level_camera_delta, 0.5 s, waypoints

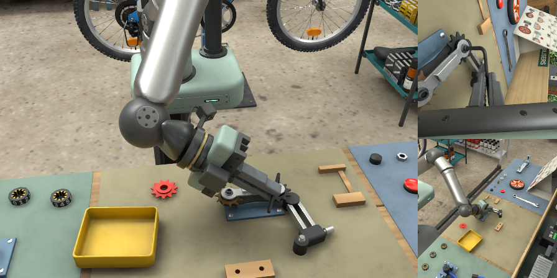R 94 471 468, 86 47 -18, 45 -88 -13, 4. Base. Camera 1426, -1 62 79, 100 1 0

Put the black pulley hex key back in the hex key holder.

R503490503508506500496 B500500500
